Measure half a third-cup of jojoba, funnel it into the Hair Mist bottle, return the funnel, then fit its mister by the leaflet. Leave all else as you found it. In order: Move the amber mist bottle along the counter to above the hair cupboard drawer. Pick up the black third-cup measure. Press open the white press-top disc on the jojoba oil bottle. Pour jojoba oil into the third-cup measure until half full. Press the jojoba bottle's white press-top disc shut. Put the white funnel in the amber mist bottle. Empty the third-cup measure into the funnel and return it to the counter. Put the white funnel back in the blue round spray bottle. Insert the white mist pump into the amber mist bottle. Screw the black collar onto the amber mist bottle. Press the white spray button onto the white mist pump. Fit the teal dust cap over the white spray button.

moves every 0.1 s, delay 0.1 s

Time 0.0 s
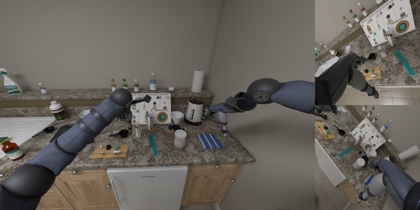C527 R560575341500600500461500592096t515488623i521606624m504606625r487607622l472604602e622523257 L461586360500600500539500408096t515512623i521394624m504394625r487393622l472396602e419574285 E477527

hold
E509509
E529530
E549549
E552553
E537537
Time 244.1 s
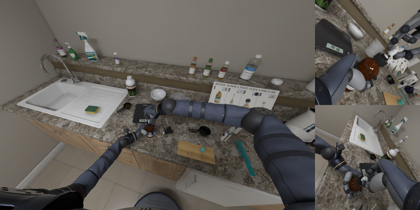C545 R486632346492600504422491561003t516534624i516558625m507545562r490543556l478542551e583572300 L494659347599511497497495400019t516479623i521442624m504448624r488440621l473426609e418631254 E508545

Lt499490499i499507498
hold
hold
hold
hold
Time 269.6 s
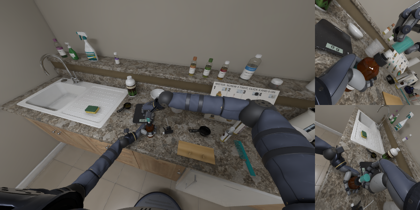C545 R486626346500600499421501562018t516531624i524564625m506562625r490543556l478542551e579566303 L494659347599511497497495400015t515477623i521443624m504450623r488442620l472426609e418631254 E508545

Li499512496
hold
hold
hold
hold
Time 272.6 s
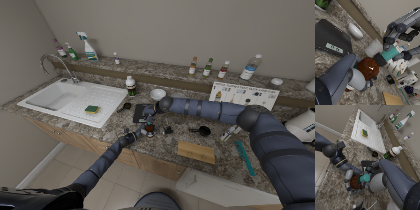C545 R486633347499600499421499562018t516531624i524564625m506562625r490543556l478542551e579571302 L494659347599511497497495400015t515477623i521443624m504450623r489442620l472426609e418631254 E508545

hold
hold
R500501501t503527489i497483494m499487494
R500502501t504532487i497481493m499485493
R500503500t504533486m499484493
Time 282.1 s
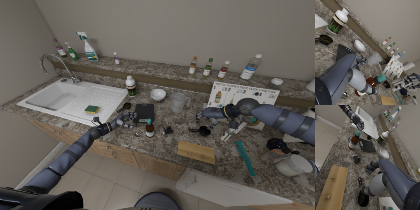C545 R564623332499600499421500561044t515517625i523576626m506576626r490540566l479539559e631561257 L461634348599511497497495400086t515504625i521403625m504403625r488402621l473403606e390616250 E508545

hold
hold
hold
hold
hold
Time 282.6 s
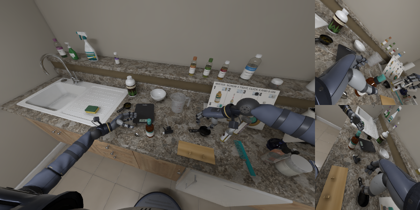C545 R564623332499600499421500561044t515517625i523576626m506576626r490540566l479539559e631561257 L461634348599511497497495400086t515504625i521403625m504403625r488402621l473403606e390616250 E508545

hold
hold
hold
hold
hold
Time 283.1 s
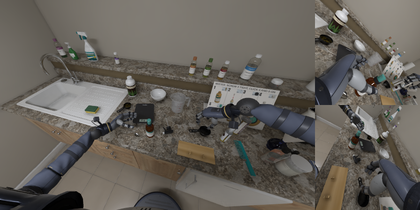C545 R564623332499600499421500561044t515517625i523576626m506576626r490540566l479539559e631561257 L461634348599511497497495400086t515504625i521403625m504403625r488402621l473403606e390616250 E508545

hold
hold
hold
hold
hold
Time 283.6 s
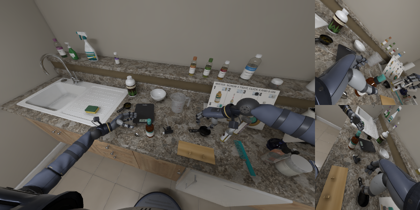C545 R564623332499600499421500561044t515517625i523576626m506576626r490540566l479539559e631561257 L461634348599511497497495400086t515504625i521403625m504403625r488402621l473403606e390616250 E508545

hold
hold
hold
hold
hold
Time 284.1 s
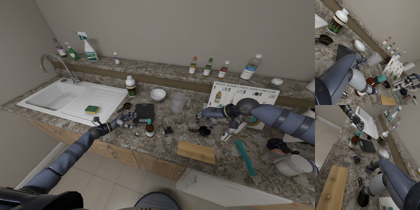C545 R564623332499600499421500561044t515517625i523576626m506576626r490540566l479539559e631561257 L461634348599511497497495400086t515504625i521403625m504403625r488402621l473403606e390616250 E508545

hold
hold
hold
hold
hold
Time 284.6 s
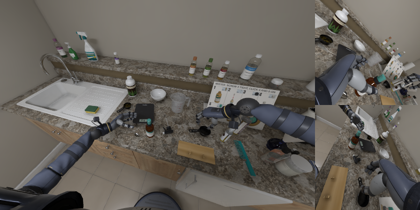C545 R564623332499600499421500561044t515517625i523576626m506576626r490540566l479539559e631561257 L461634348599511497497495400086t515504625i521403625m504403625r488402621l473403606e390616250 E508545

hold
hold
hold
hold
hold
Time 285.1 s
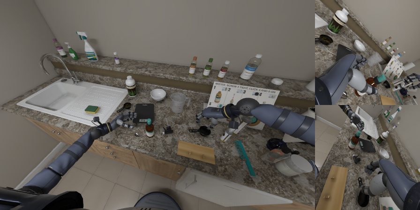C545 R564623332499600499421500561044t515517625i523576626m506576626r490540566l479539559e631561257 L461634348599511497497495400086t515504625i521403625m504403625r488402621l473403606e390616250 E508545

hold
hold
hold
hold
hold
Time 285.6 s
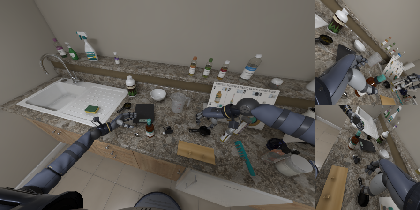C545 R564623332499600499421500561044t515517625i523576626m506576626r490540566l479539559e631561257 L461634348599511497497495400086t515504625i521403625m504403625r488402621l473403606e390616250 E508545

hold
hold
hold
hold
hold
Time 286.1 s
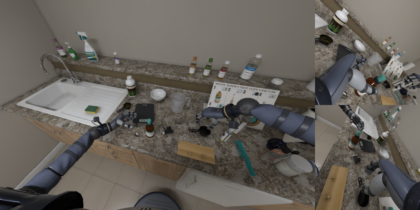C545 R564623332499600499421500561044t515517625i523576626m506576626r490540566l479539559e631561257 L461634348599511497497495400086t515504625i521403625m504403625r488402621l473403606e390616250 E508545

hold
hold
hold
hold
hold
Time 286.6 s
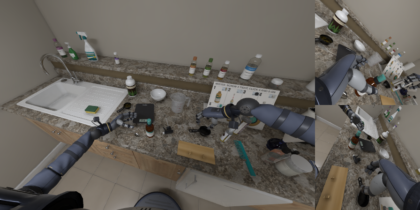C545 R564623332499600499421500561044t515517625i523576626m506576626r490540566l479539559e631561257 L461634348599511497497495400086t515504625i521403625m504403625r488402621l473403606e390616250 E508545

hold
hold
hold
hold
hold
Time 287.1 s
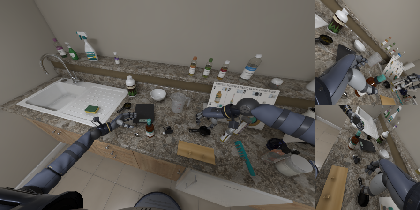C545 R564623332499600499421500561044t515517625i523576626m506576626r490540566l479539559e631561257 L461634348599511497497495400086t515504625i521403625m504403625r488402621l473403606e390616250 E508545

hold
hold
hold
hold
hold
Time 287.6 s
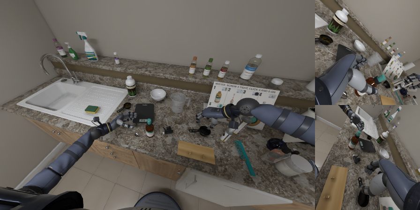C545 R564623332499600499421500561044t515517625i523576626m506576626r490540566l479539559e631561257 L461634348599511497497495400086t515504625i521403625m504403625r488402621l473403606e390616250 E508545

hold
hold
hold
hold
hold
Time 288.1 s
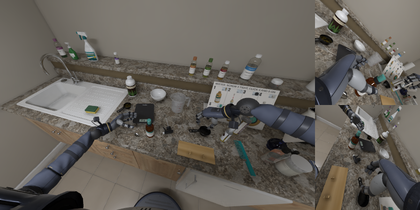C545 R564623332499600499421500561044t515517625i523576626m506576626r490540566l479539559e631561257 L461634348599511497497495400086t515504625i521403625m504403625r488402621l473403606e390616250 E508545

hold
hold
hold
hold
hold
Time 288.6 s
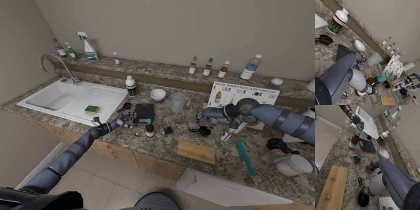C545 R564623332499600499421500561044t515517625i523576626m506576626r490540566l479539559e631561257 L461634348599511497497495400086t515504625i521403625m504403625r488402621l473403606e390616250 E508545

done
